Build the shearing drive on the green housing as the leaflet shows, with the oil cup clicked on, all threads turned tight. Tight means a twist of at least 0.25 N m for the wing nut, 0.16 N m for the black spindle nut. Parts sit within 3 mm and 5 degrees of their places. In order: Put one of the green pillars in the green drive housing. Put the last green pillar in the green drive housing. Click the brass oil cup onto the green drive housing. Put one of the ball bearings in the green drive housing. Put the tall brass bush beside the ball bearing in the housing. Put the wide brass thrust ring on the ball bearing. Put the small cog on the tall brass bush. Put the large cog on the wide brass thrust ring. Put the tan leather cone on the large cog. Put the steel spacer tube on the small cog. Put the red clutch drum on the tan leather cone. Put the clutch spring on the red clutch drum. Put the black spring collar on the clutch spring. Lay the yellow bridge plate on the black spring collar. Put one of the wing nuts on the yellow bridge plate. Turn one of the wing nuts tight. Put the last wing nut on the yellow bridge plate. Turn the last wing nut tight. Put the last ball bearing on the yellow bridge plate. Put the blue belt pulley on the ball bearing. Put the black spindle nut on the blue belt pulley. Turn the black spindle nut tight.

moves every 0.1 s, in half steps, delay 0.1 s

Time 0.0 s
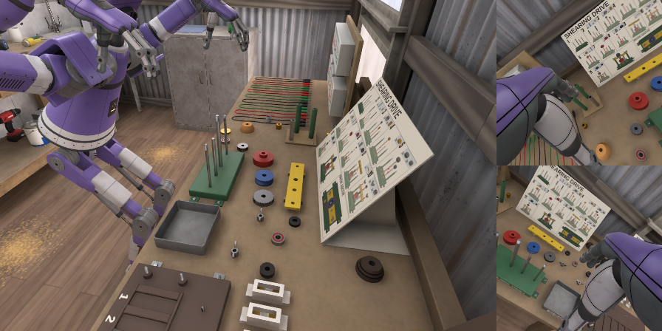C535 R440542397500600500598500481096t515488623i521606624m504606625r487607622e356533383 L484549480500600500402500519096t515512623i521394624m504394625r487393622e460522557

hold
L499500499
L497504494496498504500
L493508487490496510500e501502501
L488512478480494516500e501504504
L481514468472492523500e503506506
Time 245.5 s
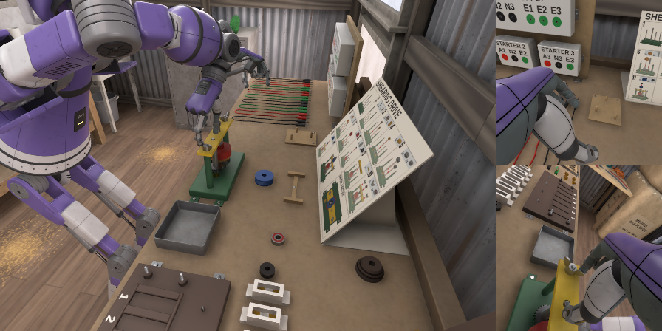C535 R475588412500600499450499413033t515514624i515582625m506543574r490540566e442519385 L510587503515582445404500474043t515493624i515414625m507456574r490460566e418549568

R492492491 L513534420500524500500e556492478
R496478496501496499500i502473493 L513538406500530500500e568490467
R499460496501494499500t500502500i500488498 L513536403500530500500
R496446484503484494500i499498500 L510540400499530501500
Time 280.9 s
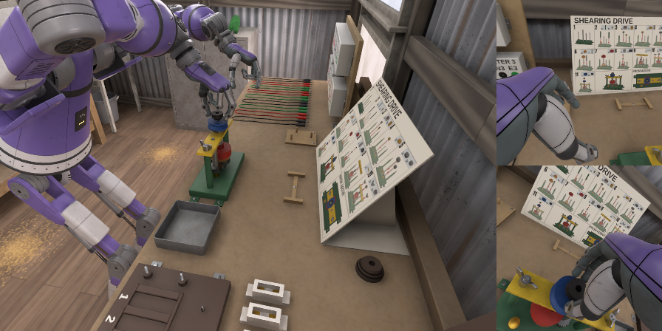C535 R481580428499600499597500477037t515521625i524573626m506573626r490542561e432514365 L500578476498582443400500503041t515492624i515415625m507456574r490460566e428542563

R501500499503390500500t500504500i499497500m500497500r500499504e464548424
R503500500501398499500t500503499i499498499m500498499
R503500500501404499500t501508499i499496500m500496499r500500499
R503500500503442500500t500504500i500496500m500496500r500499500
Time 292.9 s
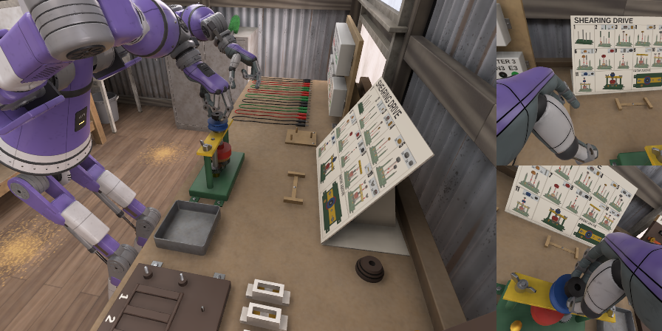C535 R480581428500600501583501444025t514527624i524567625m507566624r490540559e436516371 L499578476498582443400500502041t515492624i515415625m507456574r490460566e428542563

R501500499499616501500t501506499i500498500m500499500r500499500
R501502499499614501500t501500500i500501500m500501500r500499501e518504581
R501502499499582501500t501499500i500502500m501501500e508496561
R500500500499540501500t501499500i500503500m500502500r500500501
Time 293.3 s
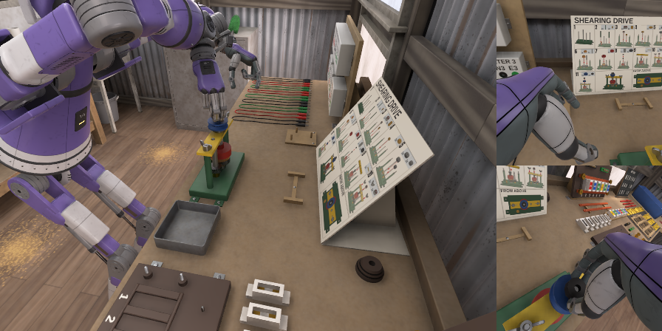C535 R480581428500600501517501401026t513525624i524567625m506566625r490540558e441515389 L499578476498582443400500502041t515492624i515415625m507456574r490460566e428542563

Rt501499500i500503500m500503500
Rt501499500i500503500m500503500
R500500500500498500500t502499500
R500500500500468500500i500501500
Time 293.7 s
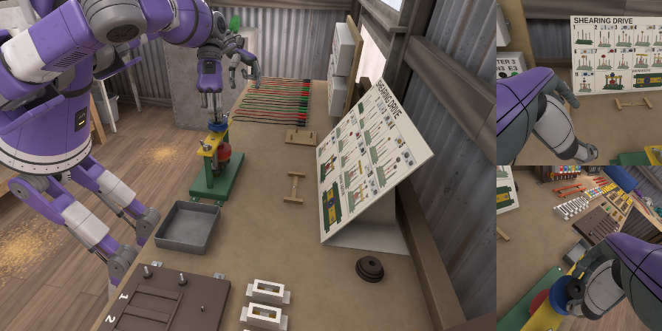C535 R480581428500600500500500400032t513523624i524571625m507569625r490540559e441514393 L499578476498582443400500503041t515492624i515415625m507456574r490460566e428542563

R500500500500424500500
R500500500501394501500r500500501
R500500500503384500500t500499500m500501500r500500503e470482418
R500498500501386499500m500502500r500500505
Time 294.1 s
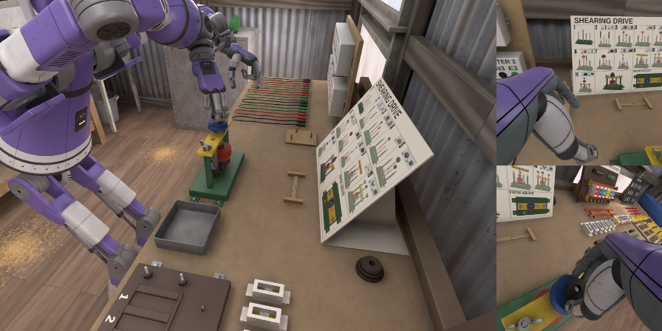C535 R481581428500600500543500410033t515523624i524572625m507570625r490540559e439512386 L500578476498582443400500503041t515492624i515415625m507456574r490460566e428542563

R499498499501386499500r500500505
R500500500500386500500i500501500e461518397
R501500499500386500500r500500502
R500500500501390499500
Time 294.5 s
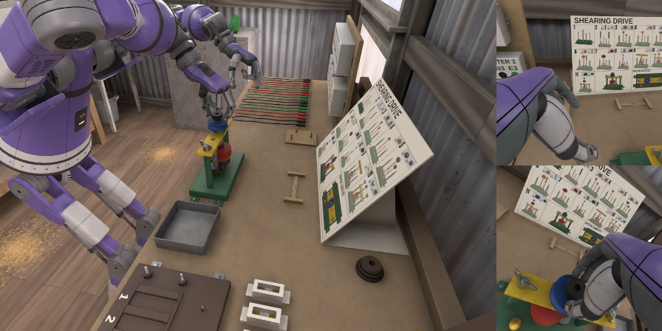C535 R481580428500600500596500470035t515522624i524572625m507572625r490540565e432512366 L499578476498582443400500503041t515492624i515415625m507456574r490460566e428542563

R500500497503394500500e462540421
R501500499503398500500t500505500i500496500m499496500
R504500499503408500500
R503502500503420500500i500495500m500496501
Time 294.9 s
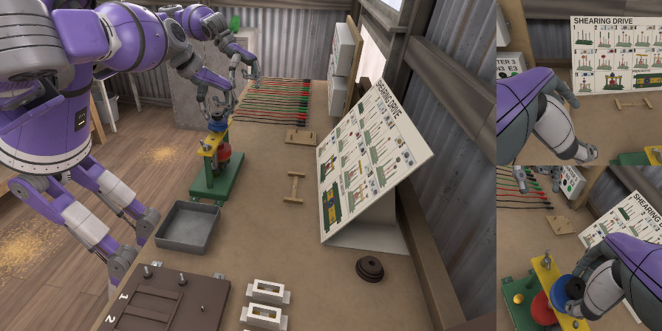C535 R480580428500600500589500545034t515522624i524572625m507572625r490540566e425520350 L499578476499582443400500503041t515492624i515415625m507456574r490460566e428542563

R501500499500476500500i500499500m500500501e502524490
R501500499500542500500t501507498i499497499m500498499r500500499
R500500500499584501500t501512497i499495499m500496498r500500497
R499500501500598500500t502512497i499494499m500495498
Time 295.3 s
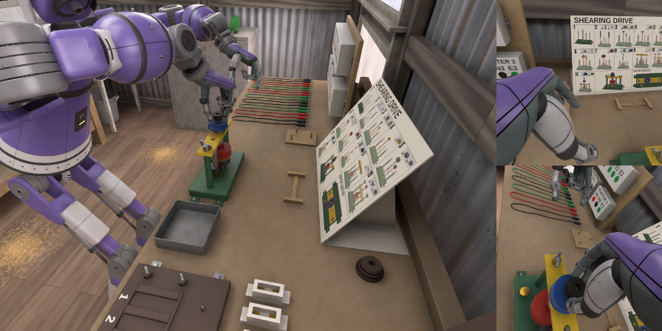C535 R481581428500600500580500561027t514526624i524569625m506568625r490540566e424524348 L500578476498582443400500502041t515492624i515415625m507456574r490460566e428542563

R500500503500604500500t503512497i499494498r500500497e529450566
R501500501499610501500t503513497i499492498m500494498r500500497
R501500501499612501500
R501500501497616500500i499493499r500500497e543472605
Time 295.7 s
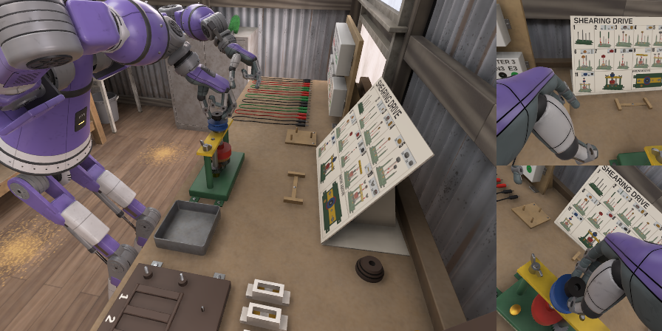C535 R480581428499600501600501493025t514528624i523568625m506567624r490540562e429515360 L499578476498582443400500503041t515492624i515415625m507456574r490460566e428542563

R500500500497618500500t504513497i499494499m500496499r500501497
R501500499496614501500
R501502499497616503500t503508498i500497499m500498499r500500499e531506594
R503500500499616501500t500502500i500499500m500499500r500499501
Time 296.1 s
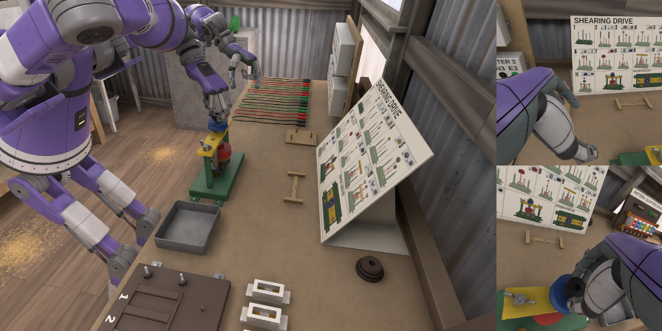C535 R480581428500600501563501422025t514527624i523567625m507566624r490541558e438512380 L499578476499582443400500502041t515492624i515415625m507456574r490460566e428542563

R501500499497590500500t499500500i500501500m500501500r500499502
R501500499499508501500t500499500i500502500m500502500
R500502497499430501500t501499500i500503500m500502500
R499500499500392500500t502498500i500504500m500503500
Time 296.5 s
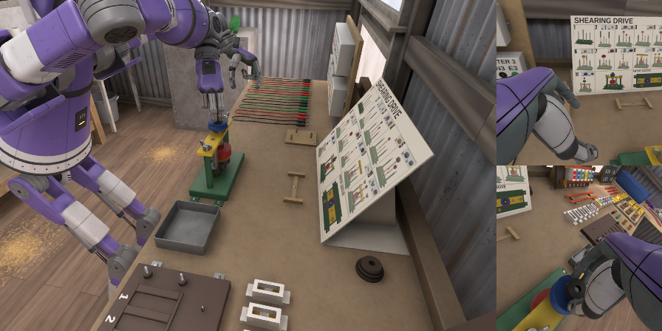C535 R481581428500600501516500401028t511525624i524568625m507567624r490540560e441514390 L500578476498582443400500502041t515492624i515415625m507456574r490460566e428542563

R499500499500386500500e469486417
R500500500501384499500t500499499i500501500
R500500500501384499500t501499500m500501500r500500502
R499500499500386500500t501499500i500501500m500501500r500500504e458522397
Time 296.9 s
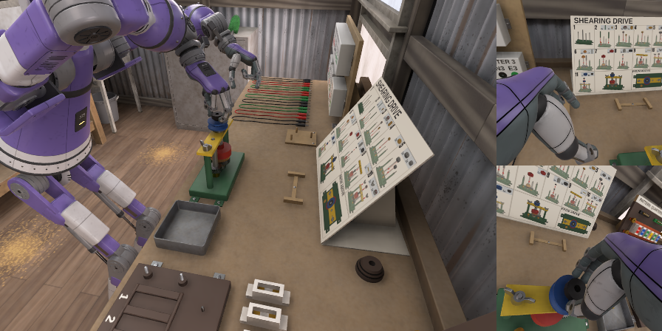C535 R481581428500600500582500442033t513523624i524571625m507570625r490540560e435512374 L499578476498582443400500503041t515492624i515415625m507456574r490460566e428542563

R499500499500388500500m500502500r500500505
R500500500503390500500t501499500
R501500499503396500500t501503500i500498500m500498501r500500503
R503498497501404499500t501505500i500496500m500496501
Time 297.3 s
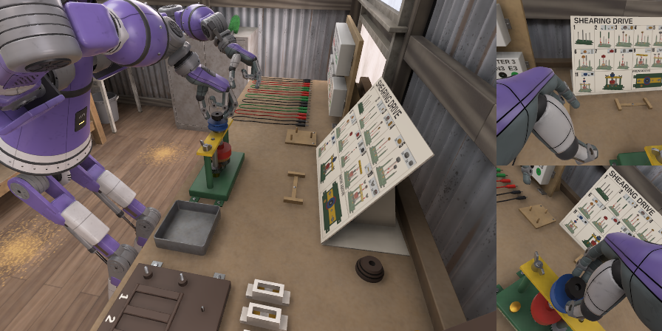C535 R480581428500600500598500519035t514522624i524572625m507572625r490540565e427518354 L499578476498582443400500503041t515492624i515415625m507456574r490460566e428542563

R503500500501408499500r500500501
R503500500503444500500t501500500i500501500m500499500
R501500499501510501500t500503499i500499500m500498499r500500499
R500500500499566501500t501509498i499497499m500496498r500500497
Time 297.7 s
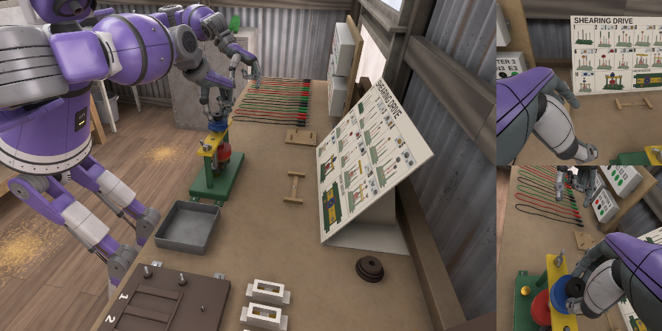C535 R481581428500600500571500571029t515525624i524569625m507569626r490540566e424527347 L500578476498582443400500502041t515492624i515415625m507456574r490460566e428542563

R499500501499592501500t501514497i499493499m499493498
R499500501500604500500r500500497
R501500501500610500500i499493499r500500497
R501502501499610499500t503512497m500494498r500500497e541458591
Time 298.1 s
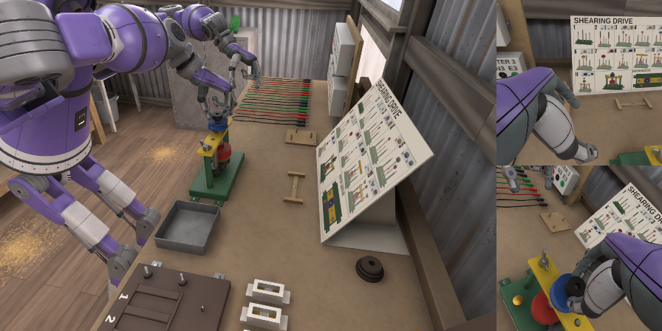C535 R480581428499600500598501521025t514528624i523569625m506567625r490540563e427519353 L499578476498582443400500503041t515492624i515415625m507456574r490460566e428542563

R501502501497614500500r500500497
R501500499497616500500t503511498i500495499m500496499r500500497
R503500500499618501500t503510498i500496499m500497499
R503502500499616501500t502509498m500498499r500501498e533500597
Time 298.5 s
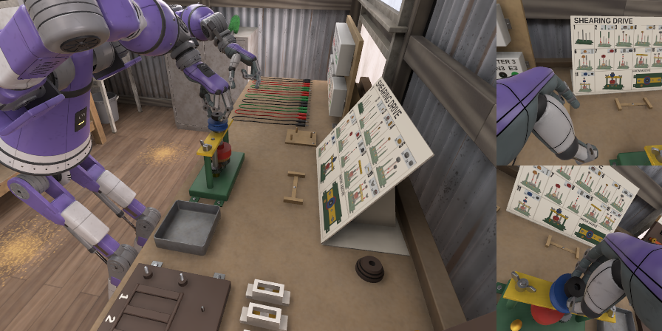C535 R480581428500600501584501445025t514527624i523568625m506566625r490540559e435513372 L499578476498582443400500502041t515492624i515415625m507456574r490460566e428542563

R501502499497616503500t501505499i499499500m500499500r500501500
R501500499496612501500t500501500i500501500m500501500r500500501
R501502499497550500500t501500500i500502500m500501500
R501502499499462499500t501499500i500503500m500502500
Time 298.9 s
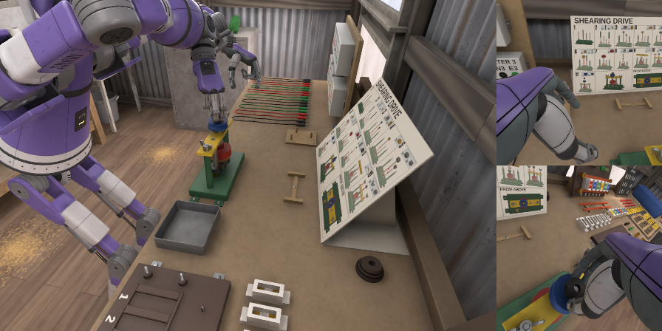C535 R480581428500600501517501401027t513525624i523567625m506566625r490541558e441515389 L499578476499582443400500502041t515492624i515415625m507456574r490460566e428542563

R499500496500404500500t501499500i500503500m500503500
R497498497500388500500t500498499i500503500m500503500e471482423
R499500499500384500500
R500500500500386500500
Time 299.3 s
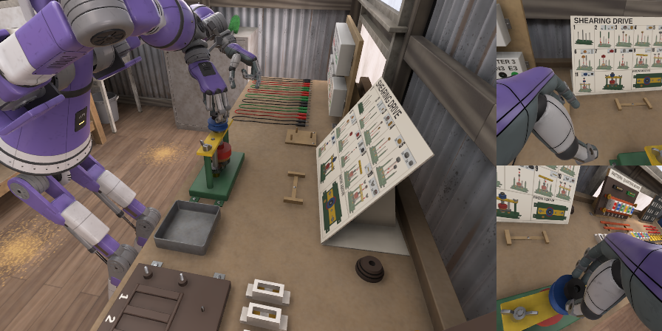C535 R481581428500600500560500420032t514523624i524571625m506569625r490540559e438513380 L499578476498582443400500503041t515492624i515415625m507456574r490460566e428542563

R500500500503388500500t500499500m500501500r500500502
R500500500503386500500m500502500r500500504e455528399
R500500500501388499500t501499500r500500505
R501500499501390499500m501500500r500500505
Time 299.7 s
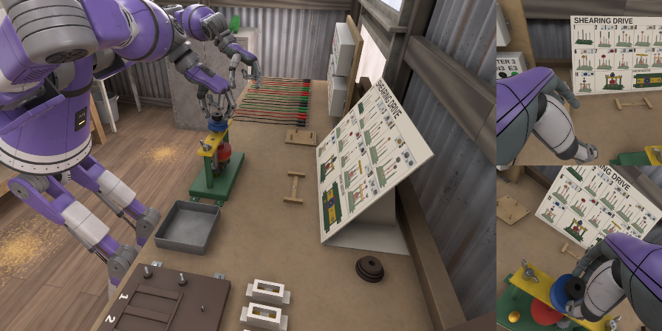C535 R480581428499600500600501490035t514522624i524572625m506571625r490540561e430516360 L500578476498582443400500503041t515492624i515415625m507456574r490460566e428542563

R501500499501398499500t501504500i500496500m500496500
R503500497503404500500
R503498500503422500500i500496500m500496500
R503498500503484500500t500503500i500501500m500501500e496500496
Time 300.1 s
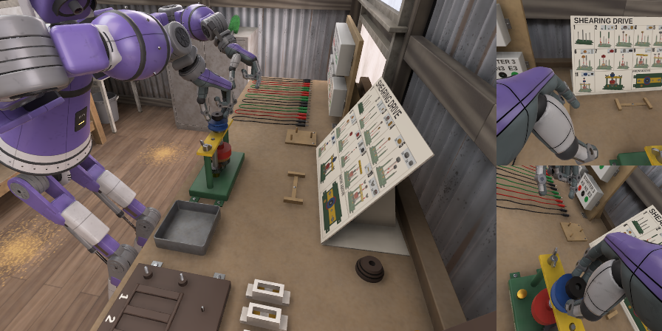C535 R480581428500600499580500560031t515524624i524570625m506569625r490540566e424525348 L499578476498582443400500502041t515492624i515415625m507456574r490460566e428542563

R500500500500546500500t500501500i500499500m500499500
R497500500499584501500t501506499i499496499m500497499r500500498e512474524
R499502501499602501500t501511497i499493498m500494498r500500497
R501502499500612500500
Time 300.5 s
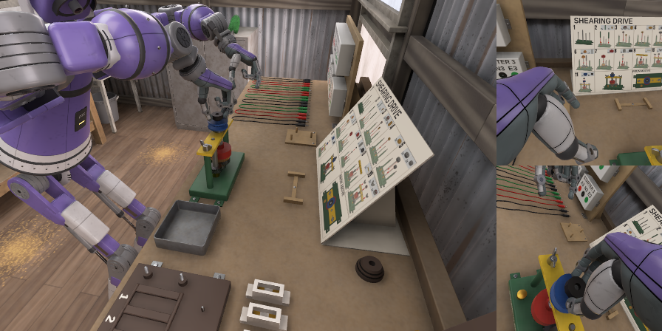C535 R480581428499600500589501546028t515526624i524570625m506568625r490540566e425523349 L499578476499582443400500503041t515492624i515415625m507456574r490460566e428542563

R501500499499614499500t501511497i499493498m500493498r500500497
R501500499497616500500i499493499r500500497e545464598
R501500499499614501500i499494499m500495499
R501500499499614501500r500500497
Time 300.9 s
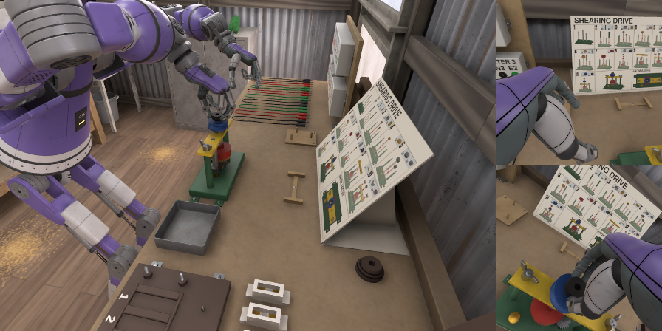C535 R480581428500600500595501468025t515527623i524567625m506566624r490540562e434517365 L499578476498582443400500502041t515492624i515415625m507456574r490460566e428542563

R501502499499616501500t501513497e531488600
R501502499497614500500t501507498i500497499m500498499r500500499
R500500497497614500500t500501500i500501500m500500499r500500501e521504581
R500502497500594500500t501500500m500501500r500500502e511498564
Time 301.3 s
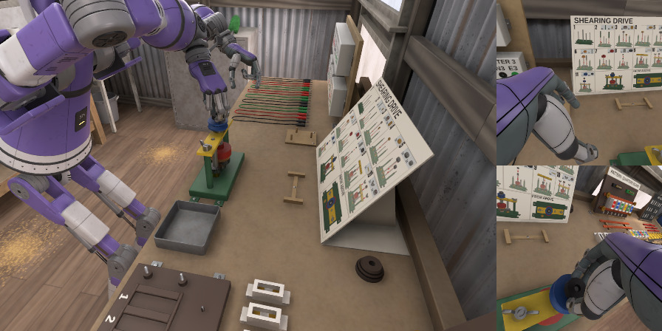C535 R480581428500600500542500409025t514526624i524567625m506566625r490540559e440515385 L499578476498582443400500502041t515492624i515415625m507456574r490460566e428542563

R501502499500552500500t501499500i500502500m500502500
Rt502499499i500503500m500503500
R501500499500502500500t502499500
Rt501500500
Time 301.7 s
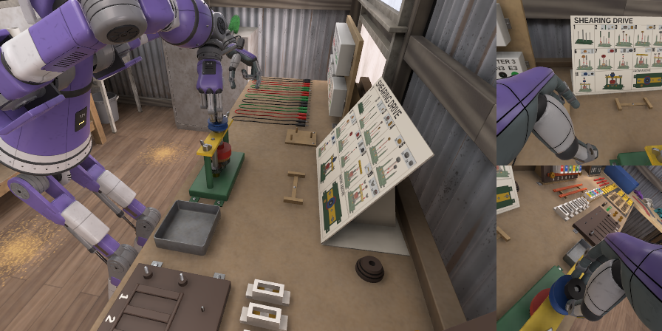C535 R480581428500600500500500400030t514523624i524569625m506568624r490540561e442515393 L499578476498582443400500503041t515492624i515415625m507456574r490460566e428542563

hold
R500500500501480501500
R500500500501436501500
R500500500501402499500
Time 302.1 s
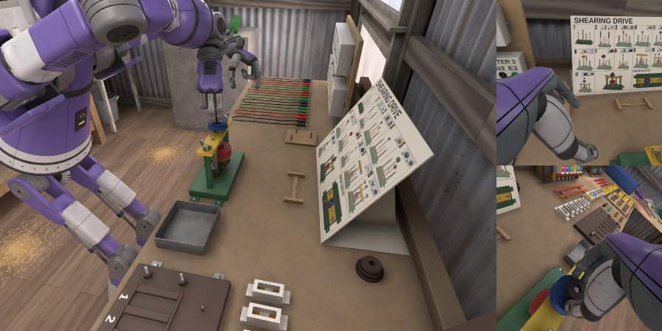C535 R481581428500600500505500400032t515522624i524570625m506569624r490540561e441514393 L500578476498582443400500502041t515492624i515415625m507456574r490460566e428542563

R499498501501386499500e470476424
R500498500501386499500i500501500m500502500r500500502
R500498500501386499500m500503501r500500503
R500500500501388499500t500499501i500502501r500500504
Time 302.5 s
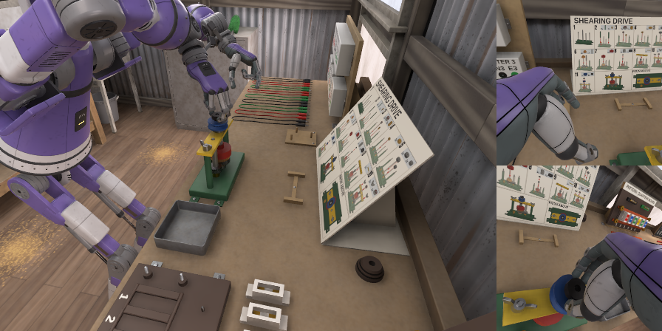C535 R481581428500600500572500430032t515523624i524570625m506569624r490540561e436511378 L499578476498582443400500503041t515492624i515415625m507456574r490460566e428542563

R499500499501386499500r500500503e458526397
R499500499501390501500r500500502
R501500499501392501500
R503500500503398500500t500505500i500495500m500496500r500500501e468542434
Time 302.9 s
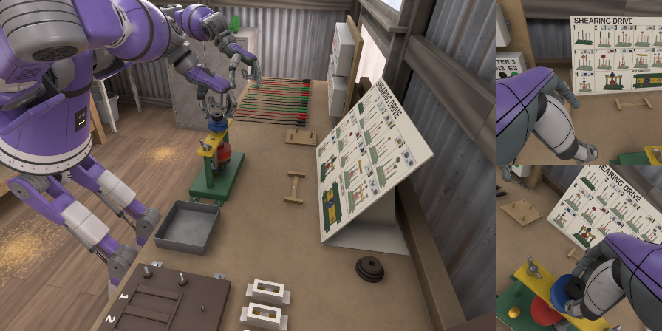C535 R480581428500600500600500504036t515522625i524572626m506572625r490540565e428515358 L499578476498582443400500503041t515492624i515415625m507456574r490460566e428542563

R504500499504406499500i500494500m500495500
R501500499503412500500t500502500i500498500m500499500
R501500499501456499500t500506498i500497499m500498499r500500499
R501500499500524500500t501511497i499495498m500496498r500500497e500494503
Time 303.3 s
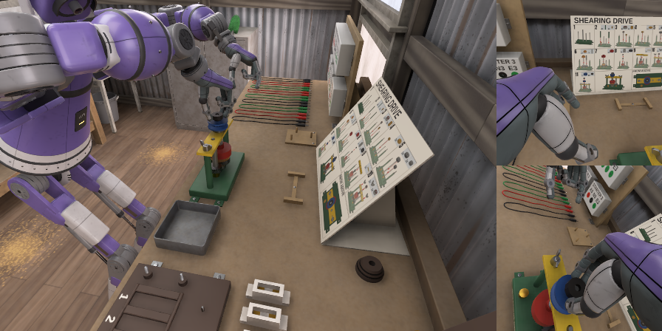C535 R480581428499600500574500567029t515525625i524569626m506569625r490540566e424524348 L499578476498582443400500502041t515492624i515415625m507456574r490460566e428542563

R500500500499572501500t500510498
R500500500499592501500t501508498r500500497
R500500500500600500500t502510498i499494499m500496499r500500497
R500500500500608500500t502512497i499493499m499495499e534454575
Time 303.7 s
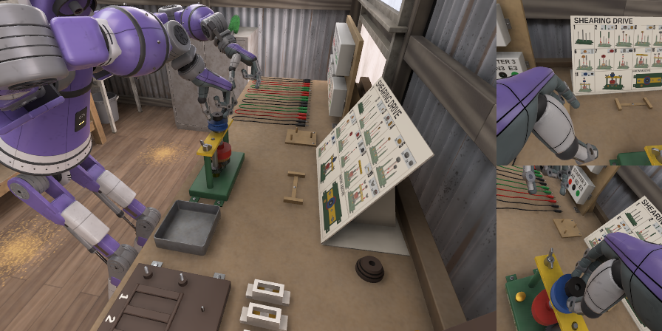C535 R480581428499600500593501537026t514528624i524568625m507568624r490540563e425520351 L499578476498582443400500502041t515492624i515415625m507456574r490460566e428542563

R501500501500612500500r500500497
R501500501499614501500t502513497i499492498m500495499r500500497
R501500499499616501500t502513497e540480605
R501502499499614501500t502511497i499494498m500496499r500501498
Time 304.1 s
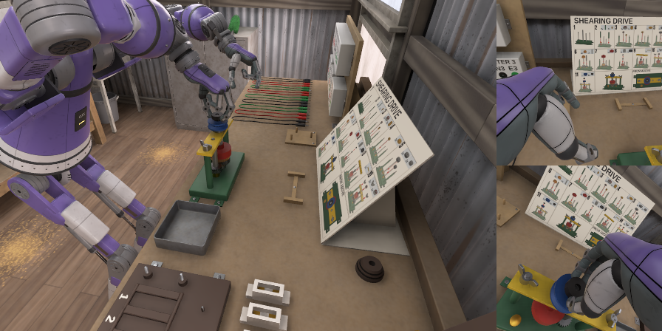C535 R480581428500600501592501460025t515527624i524568625m506567625r490540559e433513368 L499578476499582443400500502041t515492624i515415625m507456574r490460566e428542563

R501502499499614501500t502509498i499496499m500498499
R501502499499616501500t501504499i500499500m500499500
R500500500499608501500t500501500i500501500m500501500r500499501e523518572
R500500500499540501500t501500500i500502500m500502500
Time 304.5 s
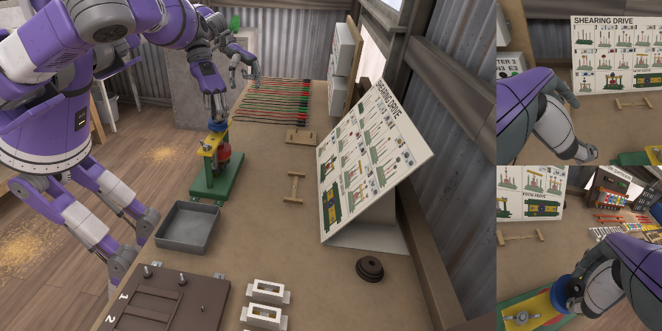C535 R480581428500600501534501406026t514526624i524567625m506566624r490541557e440513387 L499578476498582443400500502041t515492624i515415625m507456574r490460566e428542563

R500502497500456500500t501499500i500503500m500502500
R500502497501400499500t501498500i500503500m500503500
R499500499503386500500t500498500i500503500m500503500e470484418
R500500500501386501500t499498500
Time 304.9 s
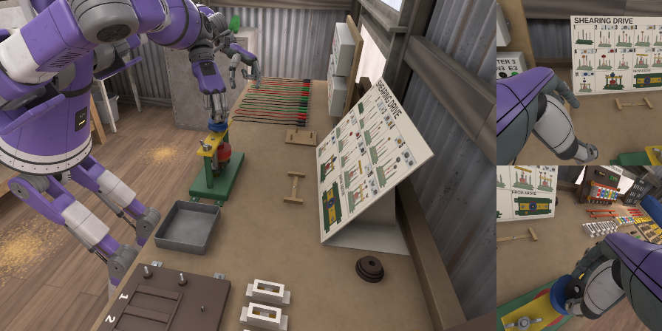C535 R481581428500600500545500411031t515523625i524570625m506569625r490540558e439513385 L499578476498582443400500503041t515492624i515415625m507456574r490460566e428542563

R500500500501386499500
R500500500501384499500t500499500m500501500r500500504e460520395
R499500499501384499500r500500505
R499500499503388500500r500500505
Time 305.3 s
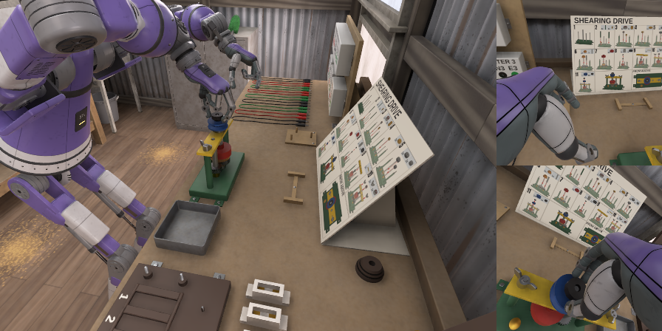C535 R481581428500600500596500471035t514522625i524572625m506571625r490540559e432514366 L500578476498582443400500503041t515492624i515415625m507456574r490460566e428542563

R500500500503394500500t501501500m500501501r500500504e463540425
R503498500503402500500t500505500i500496501m500496501r500500503
R503498500501406499500i500496500
R503500500504422499500t500504500i500496500m500495500
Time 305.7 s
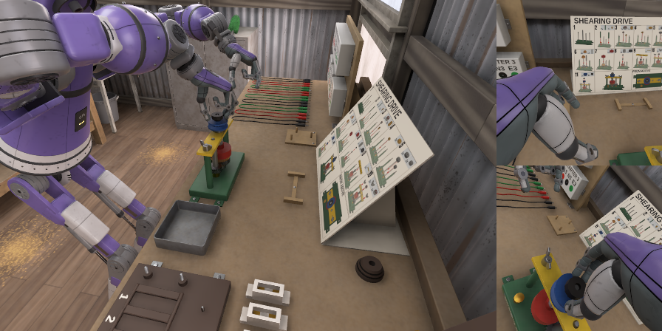C535 R480581428499600499589501546034t515523624i524571625m506571625r490540565e425521350 L499578476499582443400500503041t515492624i515415625m507456574r490460566e428542563

R501500499503482500500t501504499m500498499
R500500500500548500500t501509498i499496499m500497498r500500498
R499500501499588501500t501513497i499494499m500495498r500500497
R499500501500600500500t501511497i499494498
